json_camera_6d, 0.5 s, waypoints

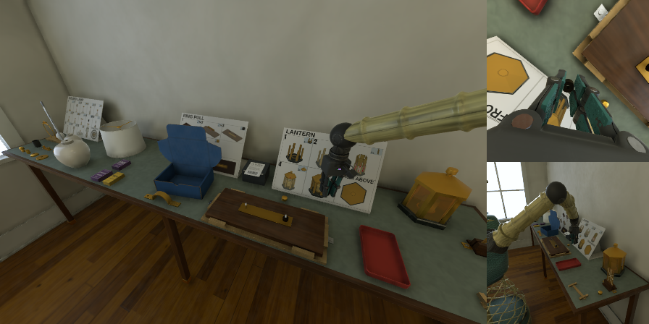R 333 110 733, 1 85 53, -100 3 -4, 18. Camera 1350, 0 -85 -52
{"arm": {"position": [0.333, 0.110, 0.733], "rotation": [0.049, 0.527, -0.848, -0.999, 0.031, -0.039], "gripper": 0.018}}

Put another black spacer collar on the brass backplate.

{"arm": {"position": [0.183, 0.082, 0.778], "rotation": [0.252, 0.512, -0.821, -0.968, 0.137, -0.211], "gripper": 0.011}}
